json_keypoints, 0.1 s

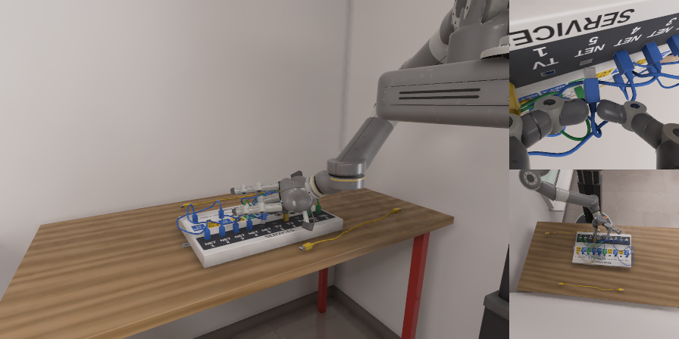R 483 228 87, 73 43 -53, -23 89 40, 7, tips 0 -18 158, 30 126 156, 0 13 162, -30 126 156. Base. Camera -247 561 404, 90 -37 -23, -38 -92 -1
{"arm": {"points": [395.9, 176.0, 150.6, 486.1, 216.1, 81.1, 479.8, 239.9, 91.9], "thumb": [0.0, -17.6, 157.9], "index": [30.3, 125.7, 155.7], "middle": [0.0, 12.7, 161.9], "ring": [-30.3, 125.7, 155.6]}, "base": [0.0, 0.0, 0.000]}

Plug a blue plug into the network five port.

{"arm": {"points": [396.0, 175.9, 144.6, 485.4, 219.2, 76.4, 480.7, 236.9, 84.4], "thumb": [0.0, -8.6, 152.9], "index": [30.3, 126.0, 155.4], "middle": [0.0, -1.3, 153.0], "ring": [-30.3, 126.0, 155.4]}}
